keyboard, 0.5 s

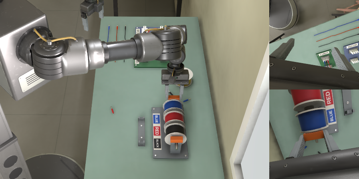R 166 1247 1100, 0 97 -26, -100 1 1, 47. L -188 1117 1443, 0 100 0, 56 0 83, 100. Base. Camera 1358, 0 74 67, 100 0 0

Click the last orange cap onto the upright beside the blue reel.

R> f11 s1 x10
